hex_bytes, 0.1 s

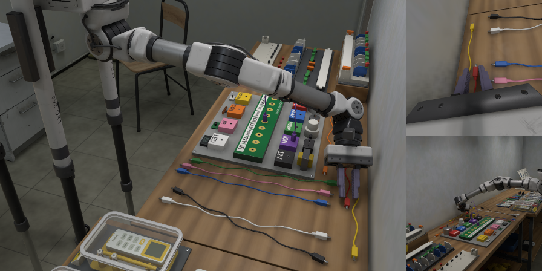R 364 652 718, -10 64 -76, -99 0 12, 22. Base. Camera 677, 0 55 83, 100 0 0

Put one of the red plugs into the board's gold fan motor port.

7D580A821800800800CD0800800800
